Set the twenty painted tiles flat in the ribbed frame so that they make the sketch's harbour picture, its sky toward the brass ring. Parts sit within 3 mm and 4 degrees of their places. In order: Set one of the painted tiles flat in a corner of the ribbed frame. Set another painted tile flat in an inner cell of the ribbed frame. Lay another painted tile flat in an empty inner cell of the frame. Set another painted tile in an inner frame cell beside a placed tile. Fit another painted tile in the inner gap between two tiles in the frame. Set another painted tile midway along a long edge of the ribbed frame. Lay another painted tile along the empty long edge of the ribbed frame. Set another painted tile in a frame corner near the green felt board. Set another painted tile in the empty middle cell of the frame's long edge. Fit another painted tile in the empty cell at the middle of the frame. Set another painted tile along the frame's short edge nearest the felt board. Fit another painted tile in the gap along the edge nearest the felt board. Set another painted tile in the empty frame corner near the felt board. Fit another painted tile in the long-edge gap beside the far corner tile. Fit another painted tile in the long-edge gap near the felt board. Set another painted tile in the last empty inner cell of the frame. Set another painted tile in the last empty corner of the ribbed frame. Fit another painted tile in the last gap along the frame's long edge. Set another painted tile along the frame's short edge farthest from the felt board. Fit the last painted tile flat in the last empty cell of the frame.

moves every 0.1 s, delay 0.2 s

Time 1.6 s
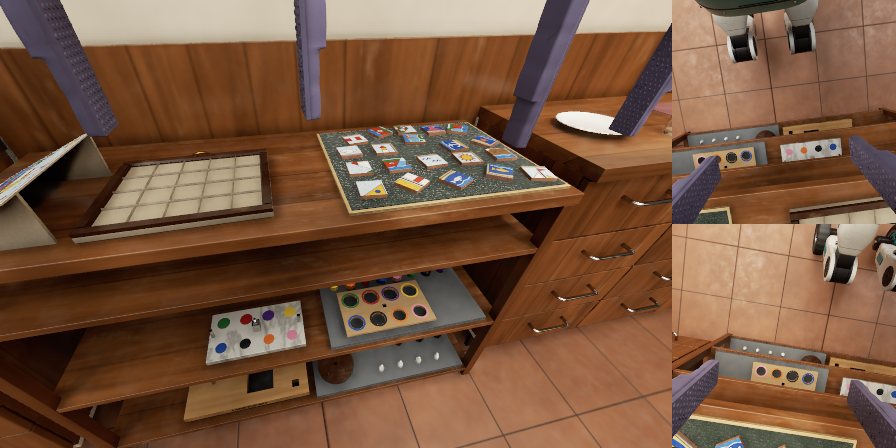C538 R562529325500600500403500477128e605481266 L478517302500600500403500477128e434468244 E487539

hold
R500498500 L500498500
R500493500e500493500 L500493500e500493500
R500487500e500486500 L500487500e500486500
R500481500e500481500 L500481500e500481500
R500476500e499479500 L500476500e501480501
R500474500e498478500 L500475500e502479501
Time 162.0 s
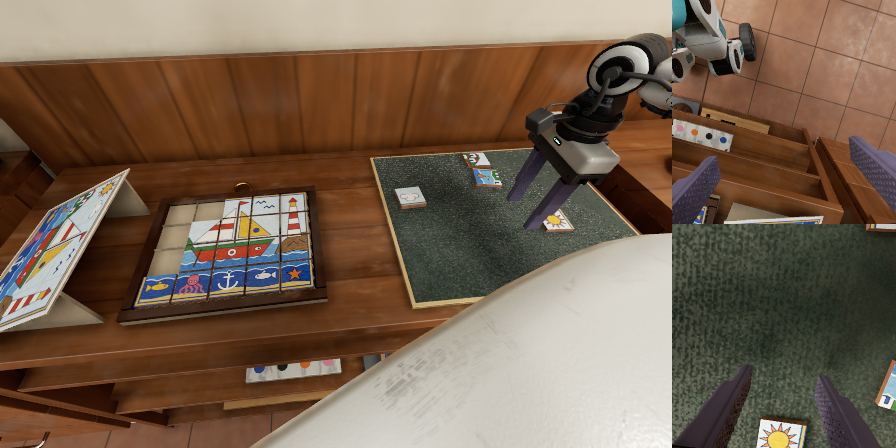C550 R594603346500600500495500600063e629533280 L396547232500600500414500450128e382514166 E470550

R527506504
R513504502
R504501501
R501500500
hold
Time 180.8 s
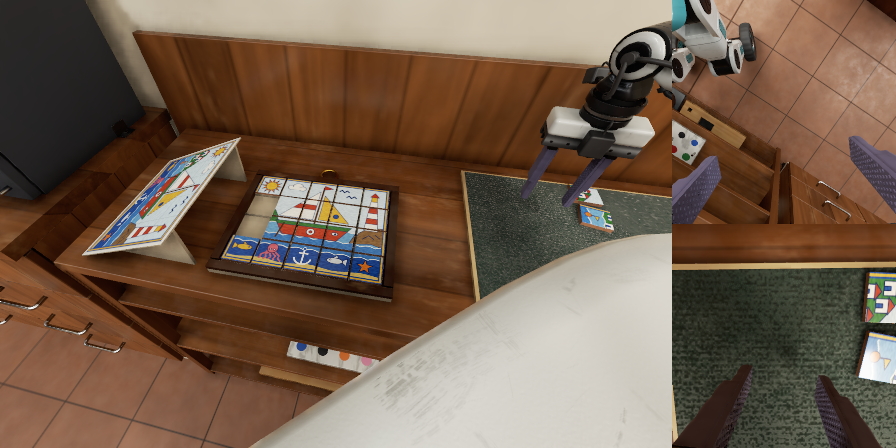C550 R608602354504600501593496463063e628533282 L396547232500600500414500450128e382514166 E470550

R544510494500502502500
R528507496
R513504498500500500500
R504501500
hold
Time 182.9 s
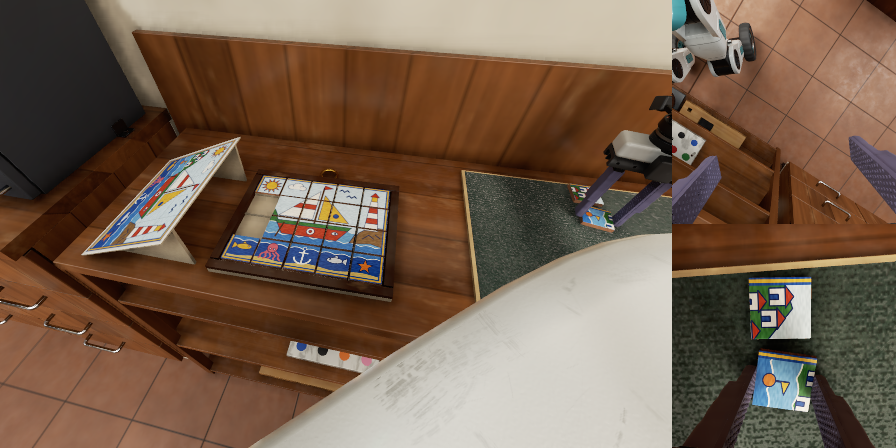C550 R635611350500600500591500459055e630533276 L396547232500600500414500450128e382514166 E470550

R499493501
R497488500500499500500
R491484499500497500500
R478485499500493500500
R463488499499489500500
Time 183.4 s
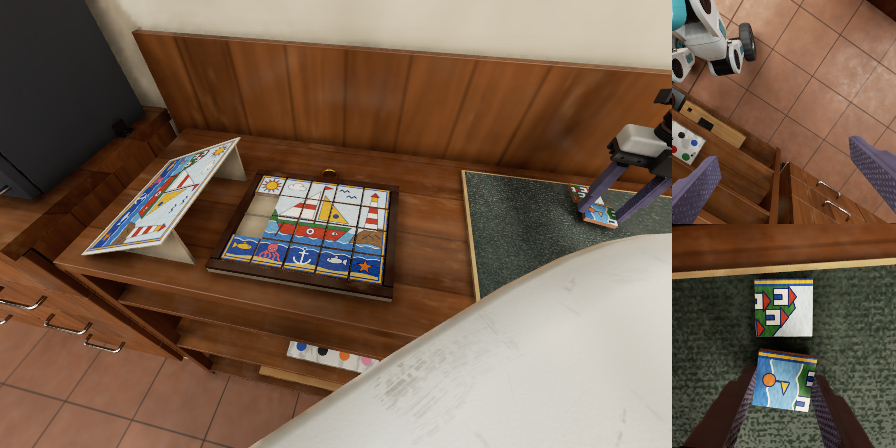C550 R635608350500600500592500460055e630532275 L396547232500600500414500450128e382514166 E470550

R449493499499486500500e500503503
R440497498500483500500
R436500498500481501500
R435500497499481501500
R435500498499481501500
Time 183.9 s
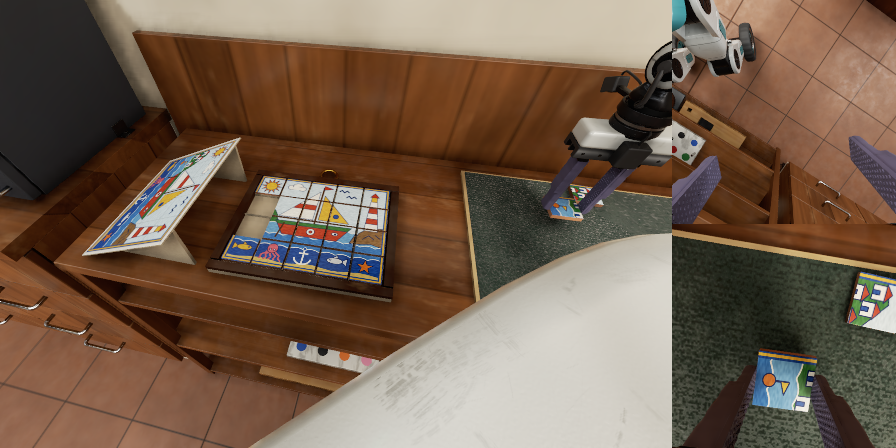C550 R609603349501600501599499484055e630533276 L396547232500600500414500450128e382514166 E470550

R435500498500481501500
R435500498500481501500
R435500497500481501500
R435500498500481501500
R435500498500481501500
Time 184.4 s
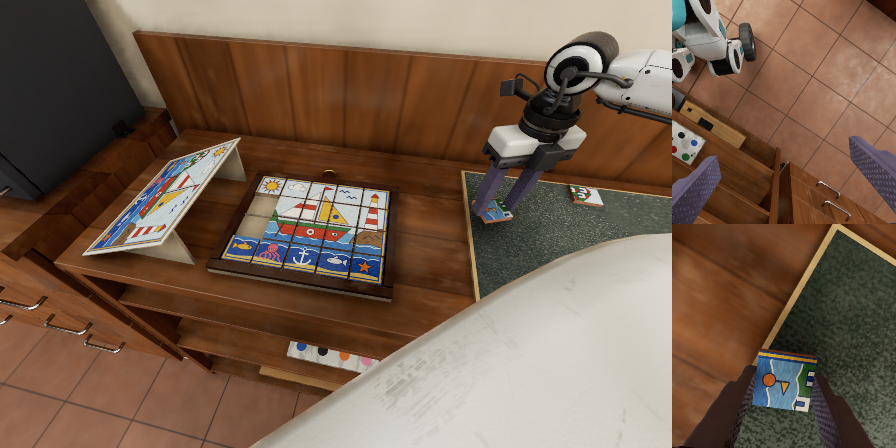C550 R574603348501600500598499521055e625533290 L396547232500600500414500450128e382514166 E470550

R436500498500482500500
R436500498500482500500e463502543
R435500498500481501500e458501540
R435499498500481501500e452500538
R436500498500481501500
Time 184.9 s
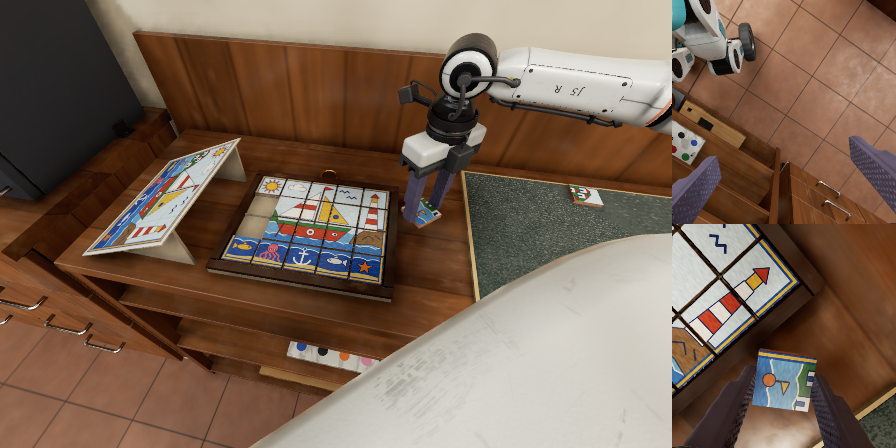C550 R538603346501600500584499554055e609536313 L396548232500600500414500450128e382514166 E470550

R435499499500481501500
R435500498500481501500
R435500498500481501500
R435500498501481501500
R435501498501481501500
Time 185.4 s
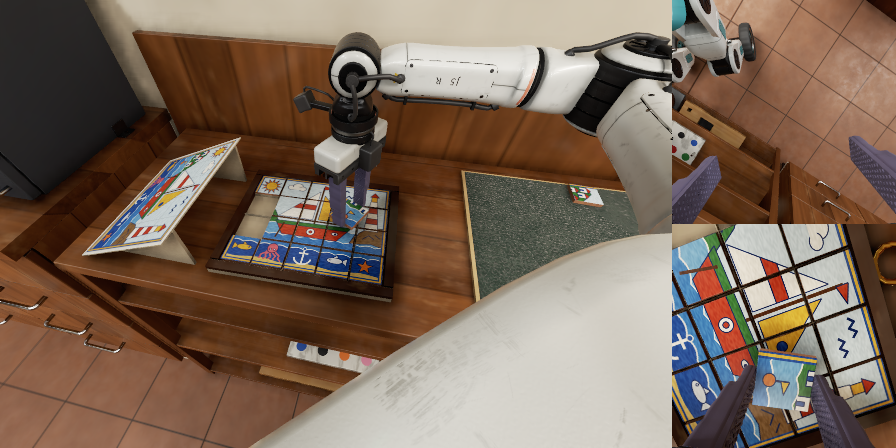C550 R506603345501600499562500578055e579536331 L396547232500600500414500450128e382514166 E470550

R436503498501482501500
R438505498500482501500
R446505498500484501500
R456505499501487501500
R473504500501492501500
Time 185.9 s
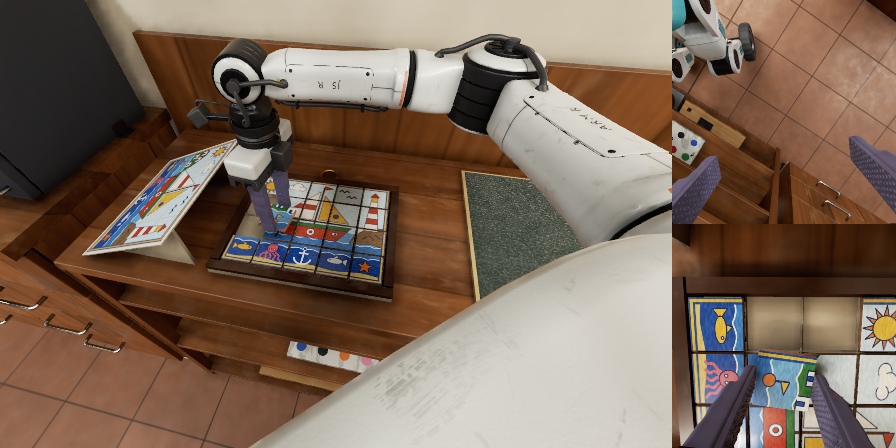C550 R468605344501600499528501596055e545538334 L396547232500600500414500450128e382514166 E470550

R487502501501496501500
R496501501
hold
hold
hold
R500503500
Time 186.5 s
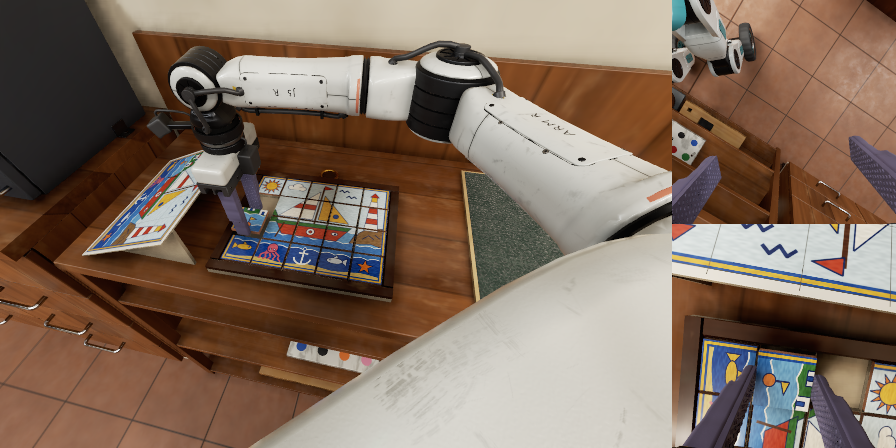C550 R458606343500600500518500598055e532538332 L396547232500600500414500450128e382514166 E470550

R500506500
R500507500
R500506501
hold
R500502500500500500510
R500501500500500500508
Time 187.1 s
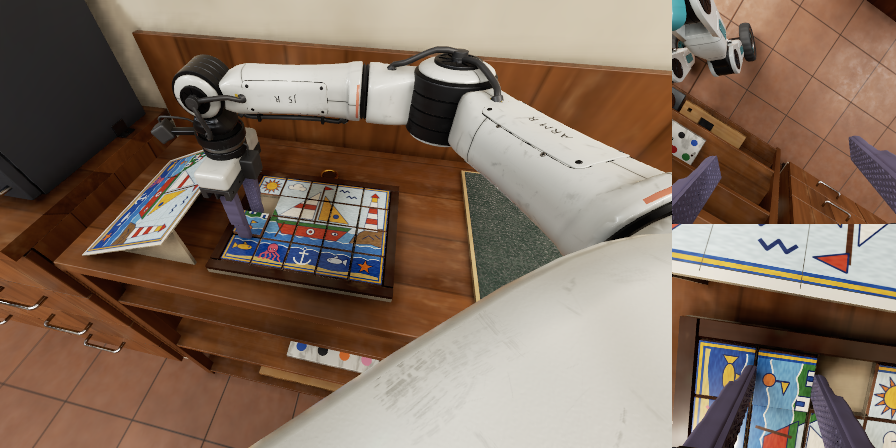C550 R458609344500600500518500598055e532540331 L396547232500600500414500450128e382514166 E470550

R500500500
hold
hold
hold
hold
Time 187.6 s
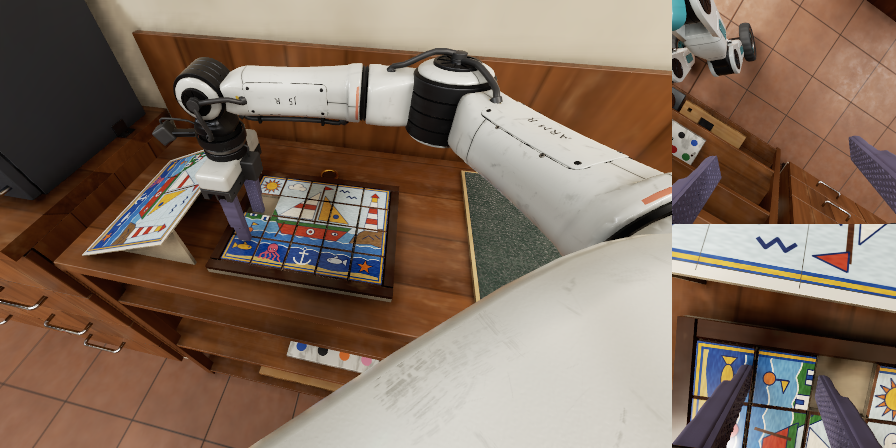C550 R458609344500600500518500598063e532540331 L396547232500600500414500450128e382514166 E470550

R500497500
R502494500
R510489501500501500500
R521485503
R537486505e537491508
R551489506e550491508
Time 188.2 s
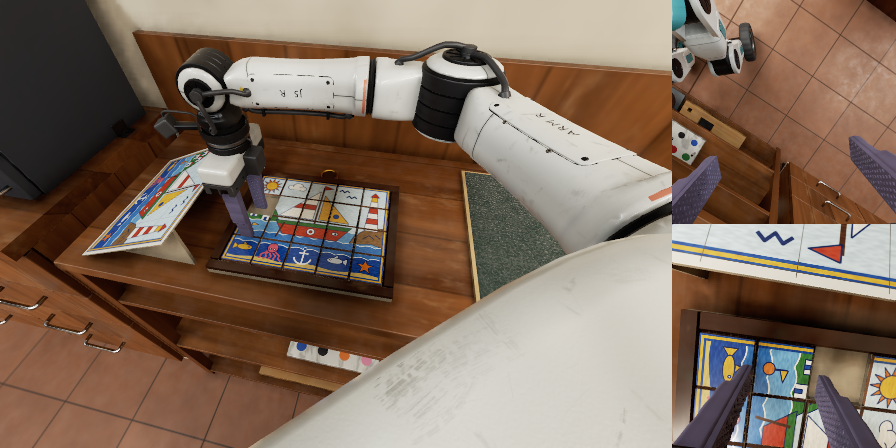C550 R459607344500600500518500598063e534539332 L396547232500600500414500450128e382514166 E470550

R559494507
R562498508499501499500
R564499508
R565501508499501499500
R564501508
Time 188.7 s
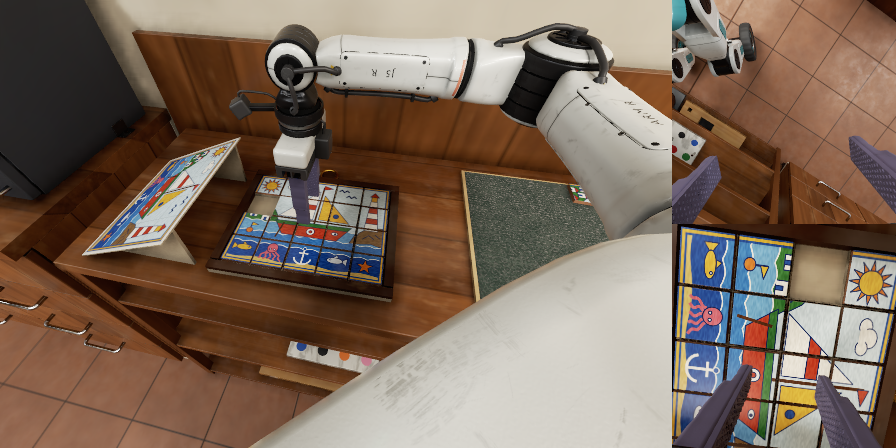C550 R490602348499600501520500598063e561535335 L396547232500600500414500450128e382514166 E470550

R563500508
R563500508500501499500
R564500508
R564500508499501499500
R564500508
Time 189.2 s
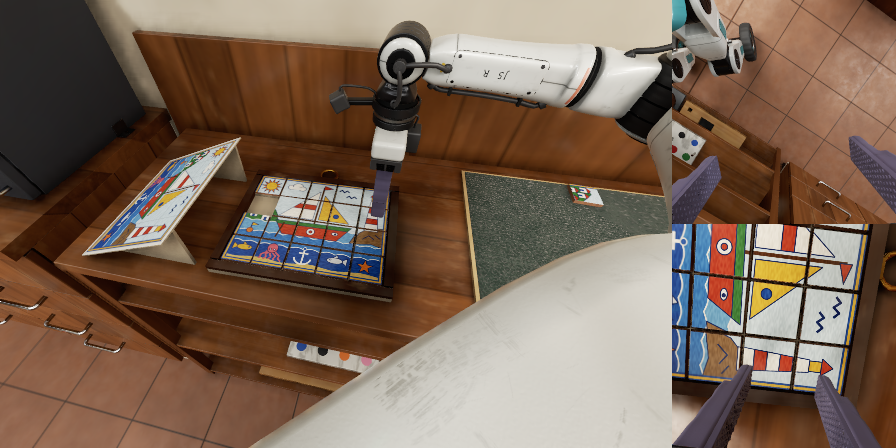C550 R525602352500600501521500598063e592536325 L396547232500600500414500450128e382514166 E470550

R563501508500501500500
R563500508
R564500508500501499500
R564500508
R563500508500501499500
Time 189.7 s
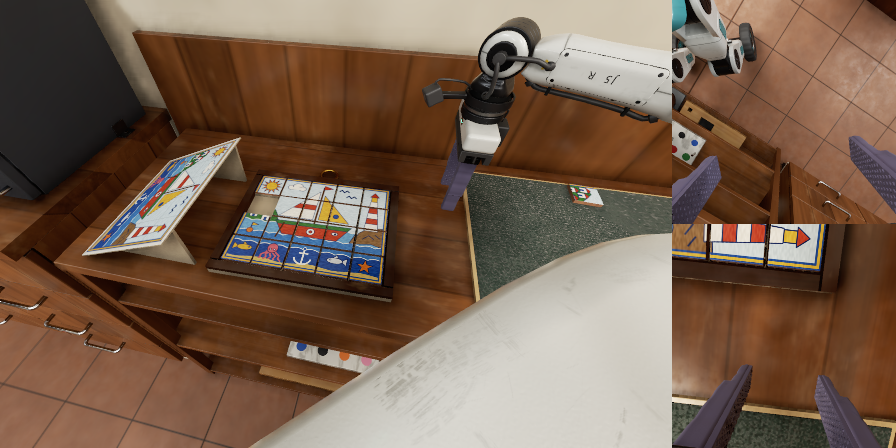C550 R556602356499600500522500598063e614535308 L396547232500600500414500450128e382514166 E470550

R563500508
R564500508500501499500
R564500508e509501485
R563501508500501499500e507502488
R563502508e504501493
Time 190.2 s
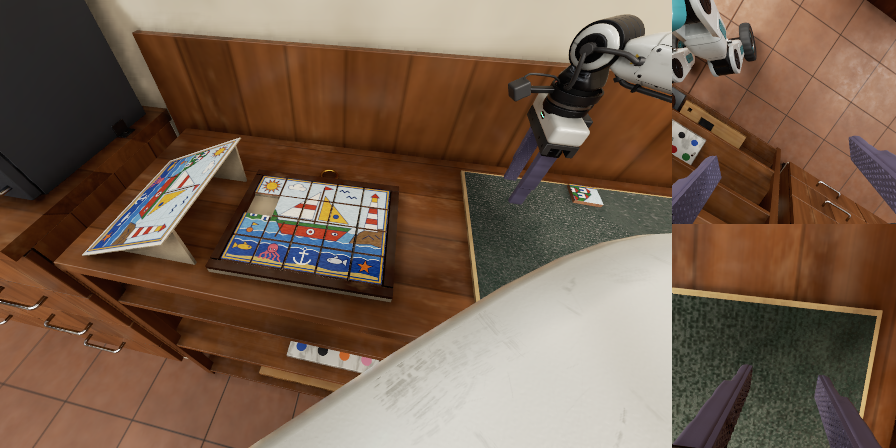C550 R595602361500600500524500597063e624533293 L396547232500600500414500450128e382514166 E470550

R563505508e502500498
R561509508500501499500e498501504
R553510508
R542509506
R527506504
